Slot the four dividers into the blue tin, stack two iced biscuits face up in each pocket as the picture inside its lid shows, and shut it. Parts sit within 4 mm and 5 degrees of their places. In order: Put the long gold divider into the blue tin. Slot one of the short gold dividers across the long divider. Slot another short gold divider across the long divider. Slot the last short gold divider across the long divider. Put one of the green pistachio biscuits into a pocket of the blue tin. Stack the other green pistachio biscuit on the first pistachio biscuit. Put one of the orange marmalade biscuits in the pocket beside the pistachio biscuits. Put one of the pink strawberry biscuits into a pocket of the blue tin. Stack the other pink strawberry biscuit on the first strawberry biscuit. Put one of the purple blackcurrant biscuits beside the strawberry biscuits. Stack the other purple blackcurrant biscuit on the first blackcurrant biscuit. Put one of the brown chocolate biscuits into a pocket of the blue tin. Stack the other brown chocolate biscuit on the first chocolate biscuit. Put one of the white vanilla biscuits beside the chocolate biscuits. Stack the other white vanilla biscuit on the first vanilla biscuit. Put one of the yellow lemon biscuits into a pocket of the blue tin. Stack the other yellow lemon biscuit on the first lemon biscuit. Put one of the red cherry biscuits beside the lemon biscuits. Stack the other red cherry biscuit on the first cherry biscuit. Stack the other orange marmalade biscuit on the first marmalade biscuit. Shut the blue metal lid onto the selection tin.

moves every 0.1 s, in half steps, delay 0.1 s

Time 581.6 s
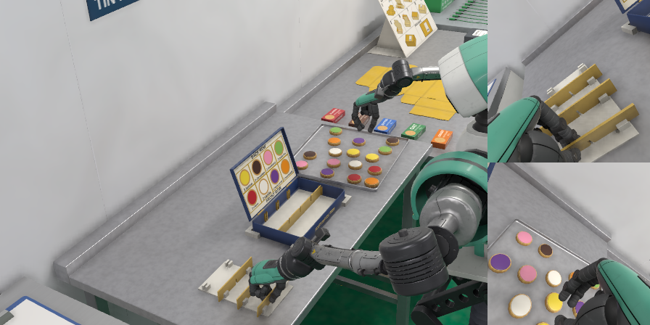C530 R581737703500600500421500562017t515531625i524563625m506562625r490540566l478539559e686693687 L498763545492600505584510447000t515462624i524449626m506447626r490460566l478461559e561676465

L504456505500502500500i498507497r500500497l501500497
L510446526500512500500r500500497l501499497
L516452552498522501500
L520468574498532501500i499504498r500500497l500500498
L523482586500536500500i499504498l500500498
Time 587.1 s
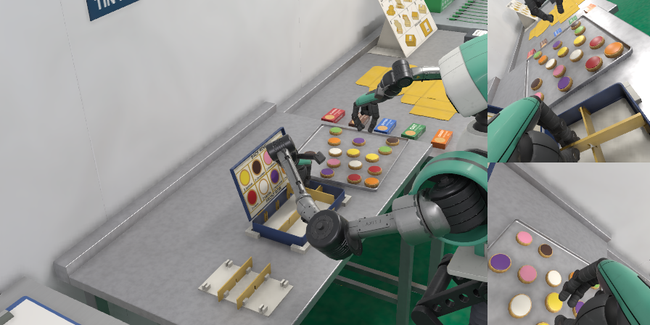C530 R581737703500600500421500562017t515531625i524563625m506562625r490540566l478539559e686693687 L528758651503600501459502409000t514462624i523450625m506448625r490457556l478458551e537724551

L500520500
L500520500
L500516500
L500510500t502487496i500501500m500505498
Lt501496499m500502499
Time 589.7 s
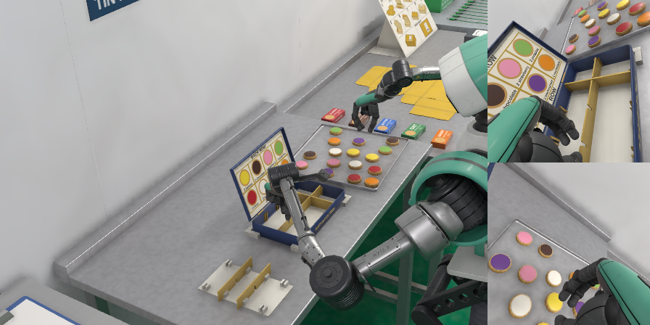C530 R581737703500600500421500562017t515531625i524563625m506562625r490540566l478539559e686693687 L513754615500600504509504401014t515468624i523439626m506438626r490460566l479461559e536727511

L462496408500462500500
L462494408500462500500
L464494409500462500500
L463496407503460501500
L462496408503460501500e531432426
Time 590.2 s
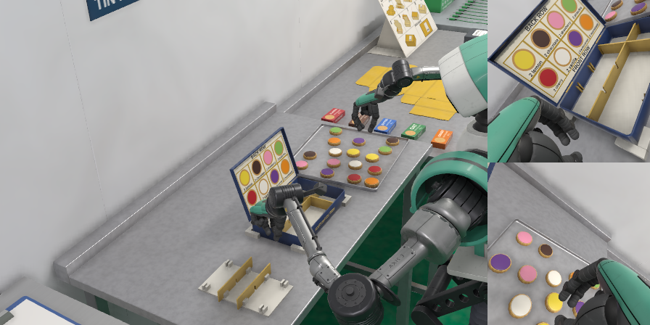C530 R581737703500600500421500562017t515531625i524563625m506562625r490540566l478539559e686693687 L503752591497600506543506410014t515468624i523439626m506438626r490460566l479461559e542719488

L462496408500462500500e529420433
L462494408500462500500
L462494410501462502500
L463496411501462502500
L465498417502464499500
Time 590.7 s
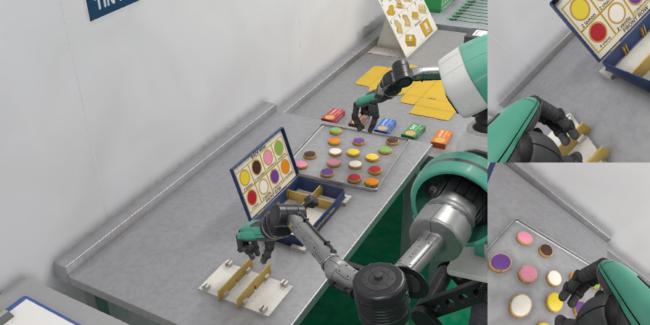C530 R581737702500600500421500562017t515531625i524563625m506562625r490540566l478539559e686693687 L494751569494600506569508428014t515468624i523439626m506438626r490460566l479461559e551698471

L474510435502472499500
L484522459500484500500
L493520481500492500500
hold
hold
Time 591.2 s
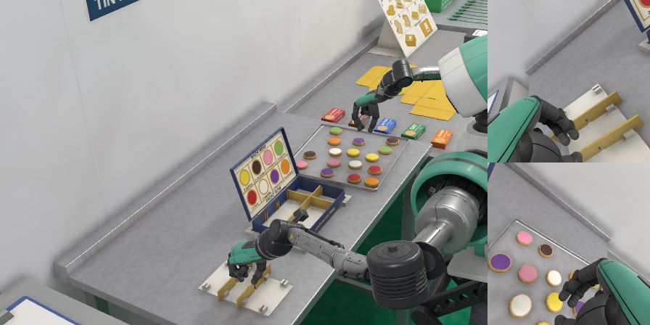C530 R581737703500600500421500562017t515531625i524563625m506562625r490540566l478539559e686693687 L487754552492600506584510447014t515468624i523439626m506438626r490460566l479461559e555684467

hold
L500516500
L500534500
L500542500
L500536500t500497500i500503500m500504500
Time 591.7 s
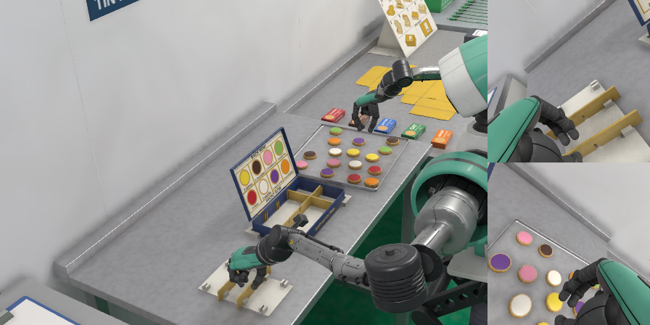C530 R581737703500600500421500562017t515531625i524563625m506562625r490540566l478539559e686693687 L487759552492600506584509447014t515468624i523439626m506438626r490460566l479461559e555686468

L502522499t500495500i500505500m500506500
L502508499t500495500i500506500m500506500
Lt500495500i500506500m500506500
L500500500t500495500i500506500m500506500
Lt500495500
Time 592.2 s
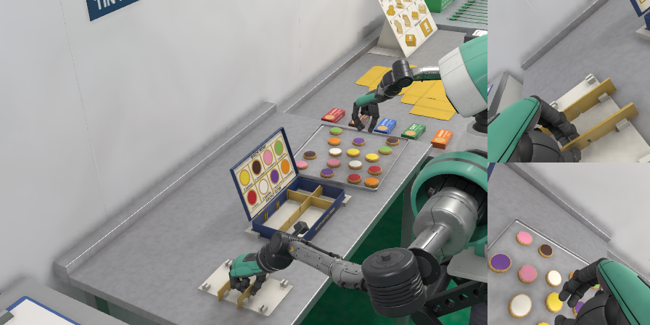C530 R581737703500600500421500562017t515531625i524563625m506562625r490540566l478539559e686693687 L487763552492600506584510447002t515462625i524445626m506445626r490460566l479461559e554689468

Lt500497499i500503499m500503498
Lt501491496i499505497m500505496r500500499l500500499
Lt501485493i498507496m499507495r500500497l500500497
L500496500t502484494i498508497m499508496l501500497
L503474501r500500497
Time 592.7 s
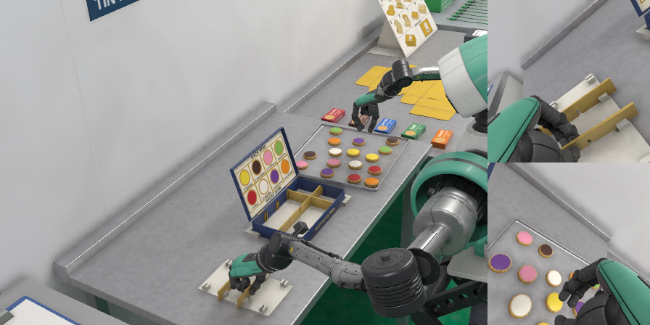C530 R581737703500600500421500562017t515531625i524563625m506562625r490540566l478539559e686693687 L487763552492600506584510447000t515460624i524447625m506447625r490460564l479461557e554689468

L504450505498504501500i498508497r500500497l501499498
L510444526498514501500l500500498
L520452550499526503500r500500497l500500498
L527468569499534503500l500500498
L527480575498540501500r500499497l500499498
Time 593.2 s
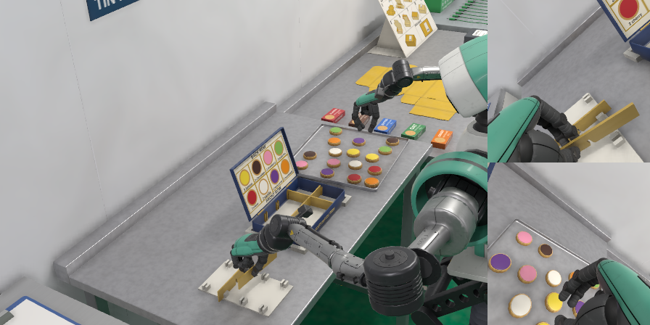C530 R581737703500600500421500562017t515531625i524563625m506562625r490540566l478539559e686693687 L490752559491599505577510437000t515460624i524448625m506447625r490460560l479460554e554688468

L529486579498542501500
L529488579499540503500
L531488578501540502500r499499499l500499498
L531490578501540502500
L531490578499540503500
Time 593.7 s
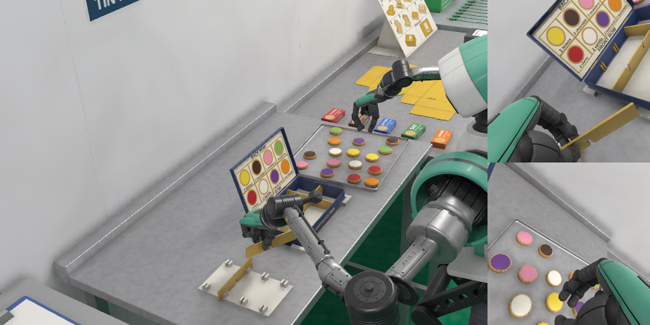C530 R581737703500600500421500562017t515531625i524563625m506562625r490540566l478539559e686693687 L498748580493600507549510413000t515460624i524448625m506447625r490459557l478459552e547709477

L531492578499540503500r500499499
L531492578499540503500
L531492578499540503500
L531494578499540503500
L529496579499540503500
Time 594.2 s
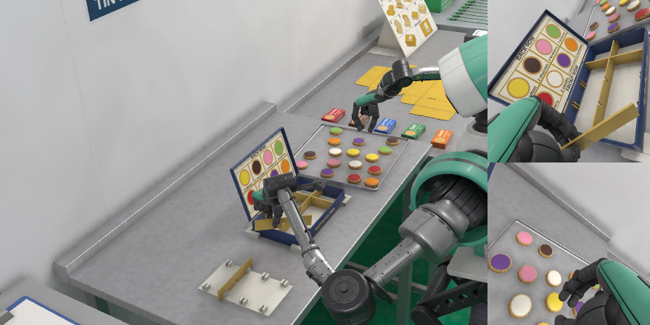C530 R581737703500600500421500562017t515531625i524563625m506562625r490540566l478539559e686693687 L506747601494599508514509401000t515460624i524448625m506447625r490458556l478459551e539722495

L531496578499540503500
L530496576499540503500
L530498576499540503500
L528500577501538502500
L530500576501538502500
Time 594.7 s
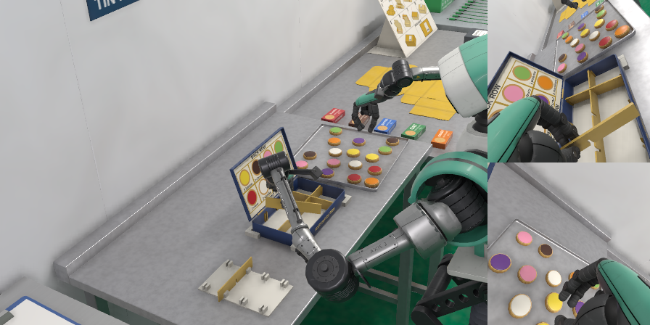C530 R581737703500600500421500562017t515531625i524563625m506562625r490540566l478539559e686693687 L514746621495600508478507403000t515460624i524448625m506447625r490458556l478459551e533725517

L529500573499536503500
L523500558499530503500
L516498541501520502500
L508498520500510500500
hold
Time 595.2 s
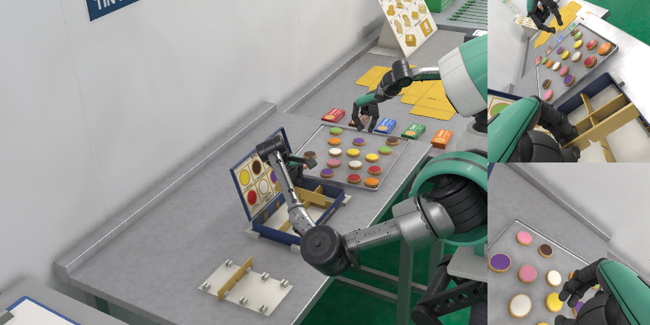C530 R581737703500600500421500562017t515531625i524563625m506562625r490540566l478539559e686693687 L520747637496600509453506412000t515460624i524448625m506447625r490458556l478459551e533724536

hold
hold
hold
L498508501500504500500
L496516501500508500500
L496520501500508500500e501498504
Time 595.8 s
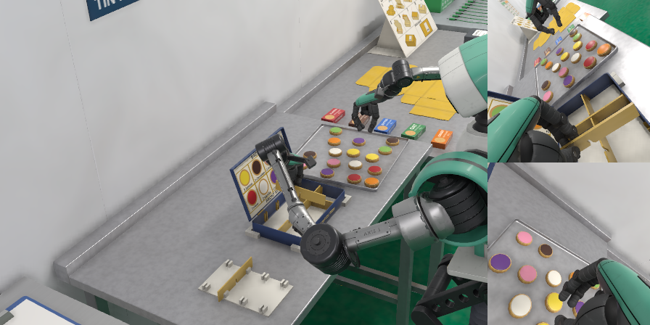C530 R581737703500600500421500562017t515531625i524563625m506562625r490540566l478539559e686693687 L519747637496600509452506413000t515460624i524448625m506447625r490458556l478459551e533724538

L496520501500508500500e501498502
L496520501
L500520500
L502512499
L503506497
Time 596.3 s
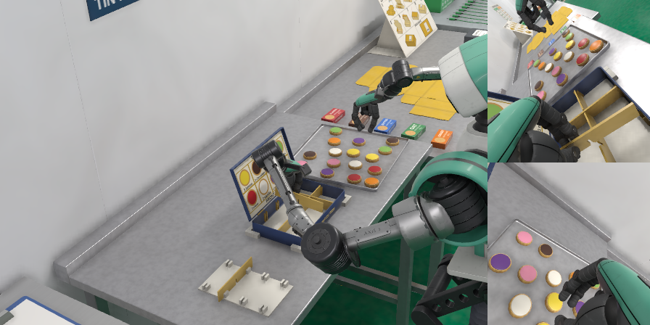C530 R581737703500600500421500562017t515531625i524563625m506562625r490540566l478539559e686693687 L519753637497600509447506415000t515460624i524448625m506447625r490458556l478459551e533724539

L503504497499500498500
L502504499499500496500
L500506500497500493500
L498510501494500491500
L497512503494500491500
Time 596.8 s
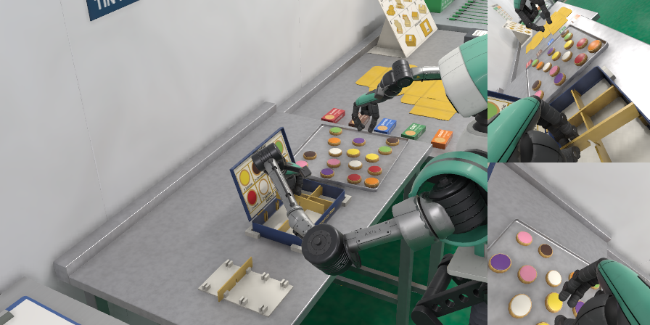C530 R581737703500600500421500562017t515531625i524563625m506562625r490540566l478539559e686693687 L519754637500600508447506415000t515460624i524448625m506447625r490458556l478459551e534725539

L495512504495500493500
L496512501
L498512501
L500518500
L500522500
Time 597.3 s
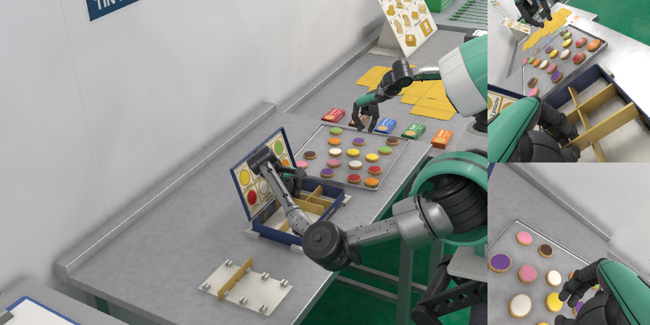C530 R581737703500600500421500562017t515531625i524563625m506562625r490540566l478539559e686693687 L519758637505600504448506415000t515460624i524448625m506447625r490458556l478459551e534725542

L499522498
L499520498i497509496m500507497r500499499
L500514500
L500510500t502489496i498507497m500505497
Lt501496499i500502499m499502499r500501500
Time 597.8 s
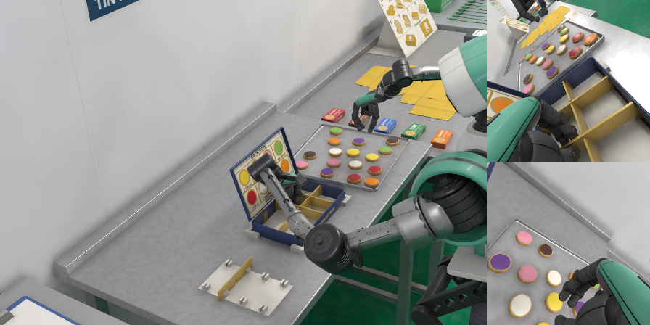C530 R581737703500600500421500562017t515531625i524563625m506562625r490540566l478539559e686693687 L519763637504600504448506415000t515460624i523448625m506447626r490457556l478459551e535727541

L499504498t500501500i501499500m499499500
Lt500501500i500499500m499499500
Lt500502500i500498500m500498500
Lt500502500i500498500m500498500
L500500500t500506500i500493500m500493500r500500502l500501501
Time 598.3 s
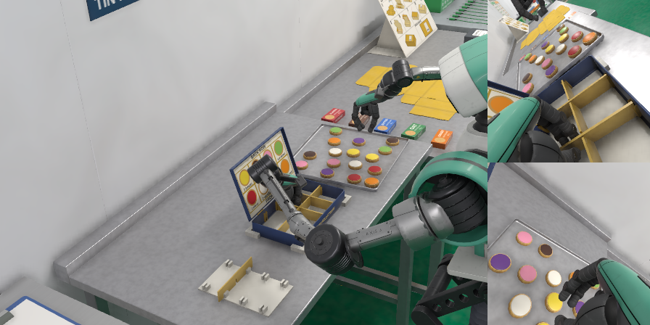C530 R581737703500600500421500562017t515531625i524563625m506562625r490540566l478539559e686693687 L519764637504600504448506415003t515462624i524445625m506445626r490458556l478459551e535727541

Lt500505500r500501504l500501503
Lr500501507l501502506
Lm501499500r500501506
hold
L500486500r500500502l500500502
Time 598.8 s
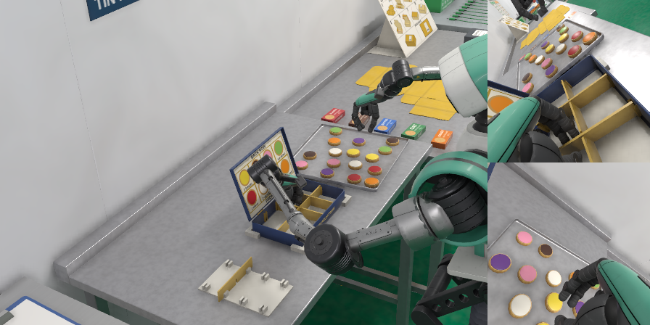C530 R581737703500600500421500562017t515531625i524563625m506562625r490540566l478539559e686693687 L519764637504600504448506415014t515467624i524438625m506438626r490459563l479461556e535727541

L499464498r500500502l500500502
L493446488500494500500r500500502
L485440472500484500500l500500502
L477452453500474500500
L470472439502466499500
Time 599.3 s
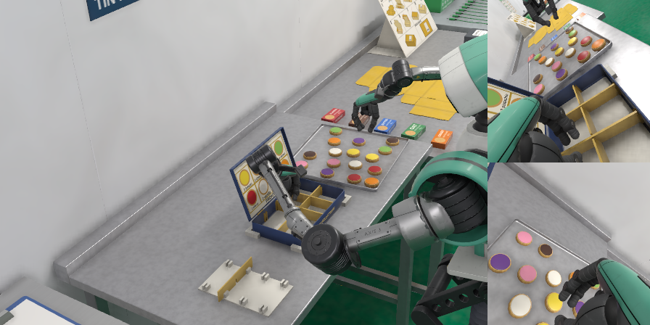C530 R581737703500600500421500562017t515531625i524563625m506562625r490540566l478539559e686693687 L516753634504600505454506411014t515468624i524438625m507438626r490459566l479461559e533724538

L465486432502462499500
L463490433500460500500e499498416
L463494433500460500500
L463494433500462500500
L465496432502462499500
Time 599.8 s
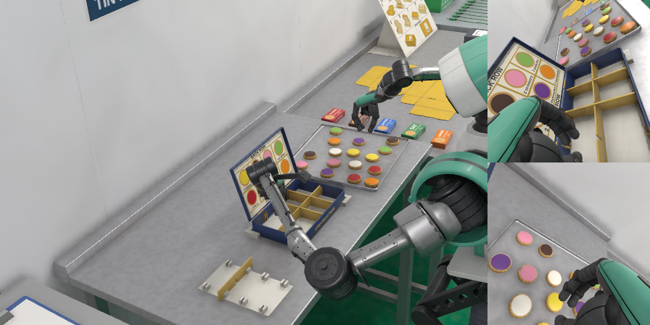C530 R581737703500600500421500562017t515531625i524563625m506562625r490540566l478539559e686693687 L507750616501600507488507401014t515468624i524438625m507438626r490459566l478461560e533725518

L465496432502462499500
L463498433500462500500
L463498433500460500500
L463500433500460500500
L463502433500462500500
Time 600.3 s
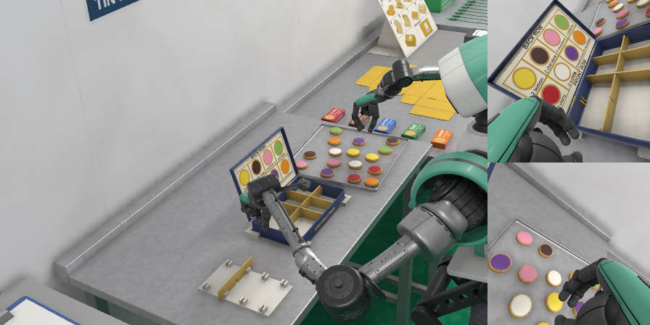C530 R581737703500600500421500562017t515531625i524563625m506562625r490540566l478539559e686693687 L497749598499600508523508403014t515468624i524438625m507438626r490459566l478461560e537722499

L464502435500462500500
L464502435500462500500
L463502433500460500500
L463502433501460502500
L465504432501462502500
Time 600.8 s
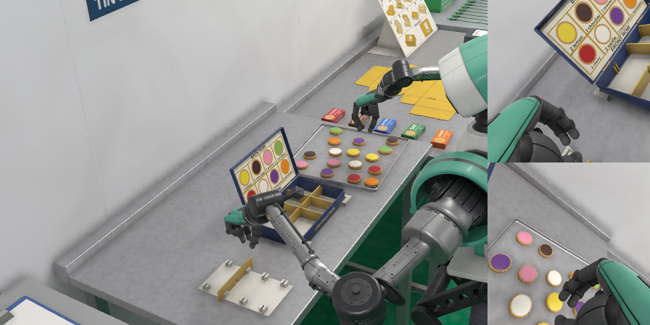C530 R581737703500600500421500562017t515531625i524563625m506562625r490540566l478539559e686693687 L487750581496600507556508417014t515468624i524438625m507438626r490459566l478461560e542716485

L465504434500462500500
L464504435500462500500
L464502437500462500500
L470510445500468500500
L479522463500478500500
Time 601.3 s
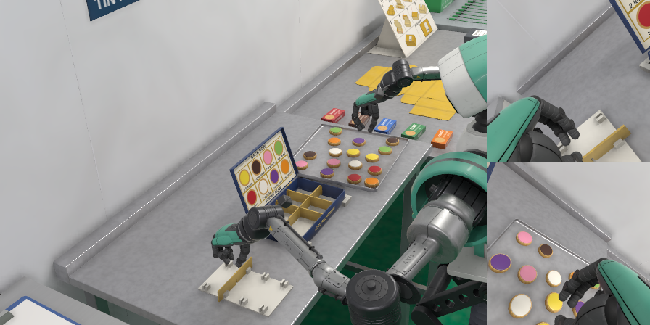C530 R581737703500600500421500562017t515531625i524563625m506562625r490540566l478539559e686693687 L478750564493600506580509441014t515468624i524438625m507438626r490459566l478461560e547708476

L488524481500488500500
L497514493
L499504498
hold
hold
L500516500
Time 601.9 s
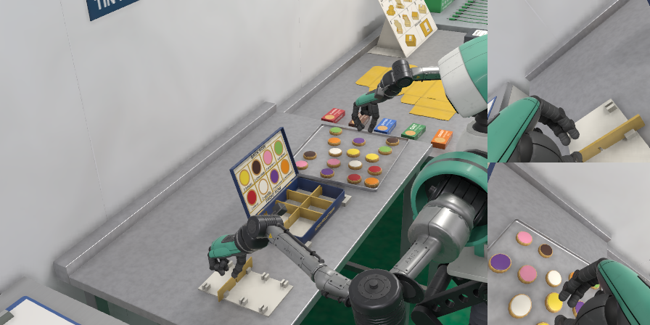C530 R581737703500600500421500562017t515531625i524563625m506562625r490540566l478539559e686693687 L476754560492600506584509447014t515468624i524438625m507438626r490459566l478461560e549706474

L500532500
L502540499
L500536500t500497500i500503500m500504500
L500524500t500495500i500505500m500506500
Li500506500m500506500
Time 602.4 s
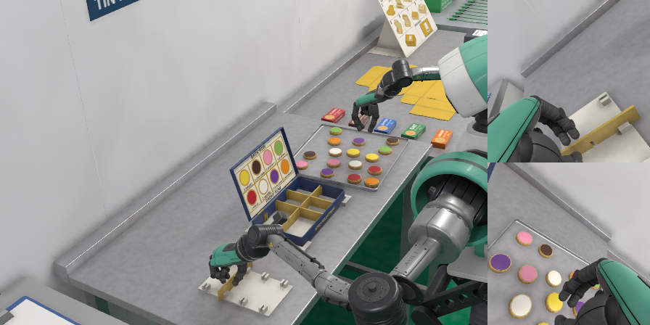C530 R581737703500600500421500562017t515531625i524563625m506562625r490540566l478539559e686693687 L476762560492600506584509447013t515467624i524439626m507439626r490459566l478461560e549709475

Lt500496500i500506500m500506499
L500500500t500496500i499506500m500506499
Lt500496500i499505500
Lt500497499i499502499m499502499
Lt501492497i499504498m499504498r500500499l501500498
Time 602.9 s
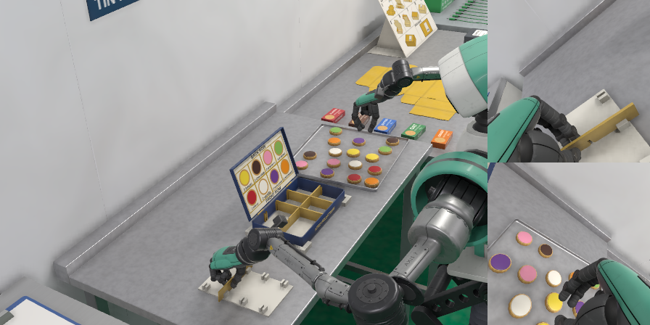C530 R581737703500600500421500562017t515531625i524563625m506562625r490540566l478539559e686693687 L476763560492600506584509447000t515462625i524447626m507447626r490459566l478461560e549709475

Lt501486494i498506497m499506496r500500497
L502496499t501485494i498507497m499507496l501500497
L502476499t501485494i498508497m499508496r500500497
L505456502500502500500t502486495r500500497l501500497
L516448513498512501500r500500497
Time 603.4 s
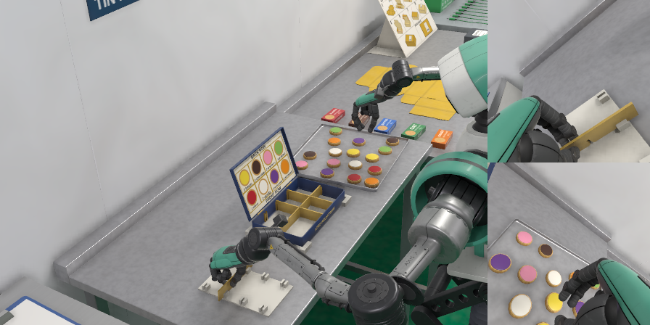C530 R581737703500600500421500562017t515531625i524563625m506562625r490540566l478539559e686693687 L476761560492600506584509447000t515460624i523447625m506447625r490460563l479461557e549708475

L532454526499524503500r500500497l500500498
L540470536499532503500r500500497l500500498
L544486541499536503500
L545494544498538501500t501485495r500499498l500499498
L544494545500538500500e493508509
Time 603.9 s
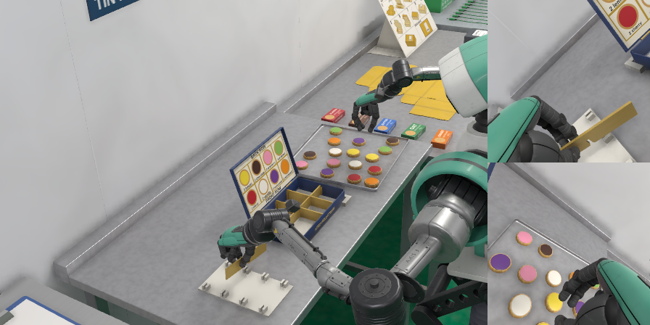C530 R581737703500600500421500562017t515531625i524563625m506562625r490540566l478539559e686693687 L483752567492599506571510430000t515461624i523447626m505448625r491460558l479461553e549706474

L542494546501538502500
L540494547499538503500r499499499l500499499
L541496549499538503500
L537494550501538502500
L533494551501538502500r500499499l500499499
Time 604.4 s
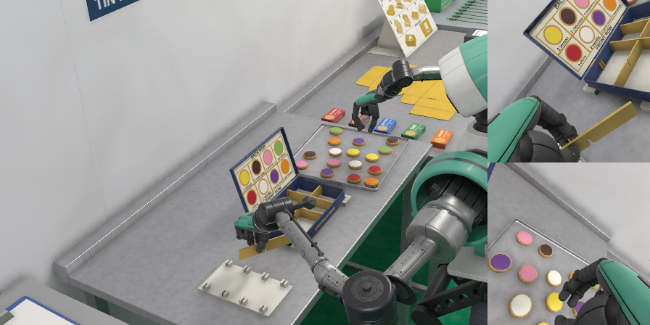C530 R581737703500600500421500562017t515531625i524563625m506562625r490540566l478539559e686693687 L494751579492599508543510410000t515461624i523447626m505448625r490458557l479459551e546711479

L531494552498536501500
L529494553498536501500
L526492556499538503500
L525494557501538502500
L523494558501538502500
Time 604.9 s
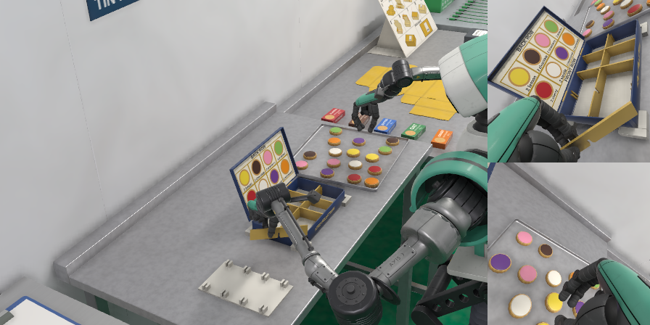C530 R581737703500600500421500562017t515531625i524563625m506562625r490540566l478539559e686693687 L502749592494599509514510401000t515461624i523447626m505448625r490457556l478458551e540719490

L521494558499538503500
L520492561499536503500
L516494562499536503500
L514494563499536503500
L512494562499536503500
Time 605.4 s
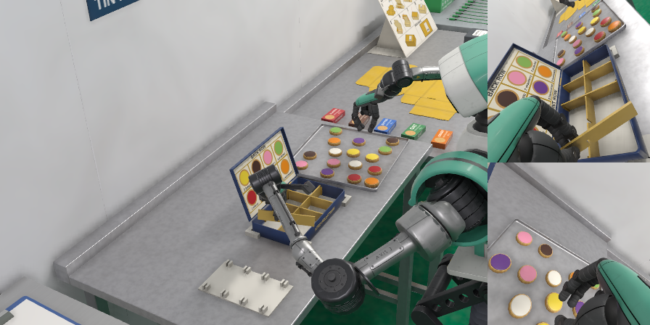C530 R581737703500600500421500562017t515531625i524563625m506562625r490540566l478539559e686693687 L508748609495599510476509403000t515460624i523447626m505448625r490457556l478458551e535724509

L513494559501534502500
L508494546501528502500
L506496532501520502500
L502496516
hold
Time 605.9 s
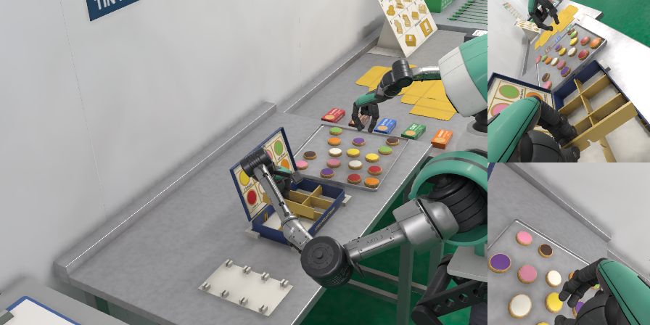C530 R581737703500600500421500562017t515531625i524563625m506562625r490540566l478539559e686693687 L510747623497599511451508413000t515460624i523447626m505448625r490457556l478458551e532723526

hold
hold
L500508500498504501500
L498516501497508499500
L499518503497508497500t500486495r500499500
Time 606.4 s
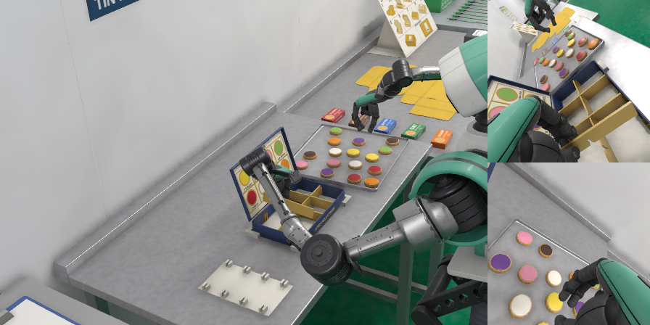C530 R581737703500600500421500562017t515531625i524563625m506562625r490540566l478539559e686693687 L511748624497599511448507415000t515460624i523447626m505448625r490457556l478458551e532723527

L498516501497508497500
L498518501
L500520500
L502514499
L503506497
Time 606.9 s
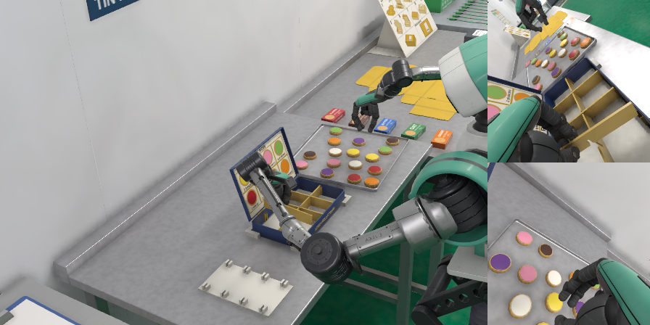C530 R581737703500600500421500562017t515531625i524563625m506562625r490540566l478539559e686693687 L510753624499600509444507417000t514461624i523447626m505448625r490457556l478458551e532724530

L503504497
L501504497499500496500
L500506500495500493500
L497508503494500491500
L497512503494500491500
